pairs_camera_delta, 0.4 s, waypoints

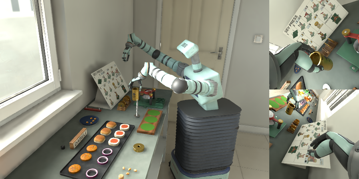R -70 -253 1886, -1 93 36, -57 29 -77, 13, tips 13 27 104, 18 53 105, 3 53 105. L 9 1 1589, -1 94 35, 91 16 -39, 47, tips 13 -9 104, 17 -68 105, 3 -69 105. Base. Camera 1531, 1 -93 -36

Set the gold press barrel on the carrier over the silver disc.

R: position x=+0 y=+0 z=+0 grip=-1 thumb thumb_x=+0 thumb_y=-1 thumb_z=+0 index index_x=+0 index_y=+0 index_z=+0 middle middle_x=+0 middle_y=+0 middle_z=+0 | L: position x=+57 y=-61 z=+60 rotation rx=+0.5 ry=-13.5 rz=-5.3 grip=-15 thumb thumb_x=+1 thumb_y=-21 thumb_z=-4 index index_x=-1 index_y=+14 index_z=-2 middle middle_x=+0 middle_y=+9 middle_z=-2 | base forward=+0 left=+0 turn_left=+0.0
